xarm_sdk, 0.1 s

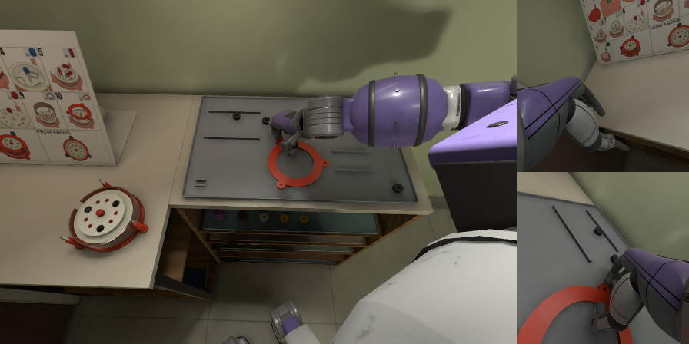R 446 -283 2, 0 -1 -100, 100 -2 0, 20, tips 17 22 107, 17 70 107, 7 44 70, -10 41 61. L 441 445 133, 0 0 -100, -98 -18 0, 22, tips 15 -21 124, 15 -72 125, 6 -43 74, -10 -40 66. Base. Head -29 60. Camera 130 -33 533, 44 -25 -86, -49 -87 0
right.set_servo_cartesian([445.8, -282.7, 2.0, -179.8, 0.3, 88.8])
right.set_gripper_position(174)
right.move_thumb(17.0, 21.9, 106.7)
right.move_index(17.4, 69.7, 107.4)
right.move_middle(6.6, 43.5, 69.8)
right.move_ring(-10.0, 40.6, 61.4)
left.set_servo_cartesian([440.7, 444.7, 132.7, 179.9, -0.1, -79.6])
left.set_gripper_position(191)
left.move_thumb(14.7, -21.0, 124.4)
left.move_index(15.5, -72.2, 125.0)
left.move_middle(5.9, -42.9, 74.1)
left.move_ring(-10.1, -40.1, 65.8)
base.move(0.0, 0.0, 0.0)
head.move(-29.2, 59.6)

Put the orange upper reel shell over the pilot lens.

right.set_servo_cartesian([445.8, -282.7, 3.0, -179.8, 0.3, 88.9])
right.set_gripper_position(45)
right.move_thumb(17.7, 31.9, 103.7)
right.move_index(19.0, 58.7, 104.2)
right.move_middle(6.6, 43.5, 66.8)
right.move_ring(-10.0, 40.6, 58.4)
left.set_servo_cartesian([440.8, 444.6, 132.7, 179.9, -0.1, -79.6])
left.set_gripper_position(189)
left.move_thumb(14.6, -21.1, 124.4)
left.move_index(15.4, -71.5, 125.0)
left.move_middle(5.9, -43.1, 74.4)
left.move_ring(-10.1, -40.2, 65.7)
base.move(0.0, 0.1, 0.0)
head.move(-29.3, 59.6)
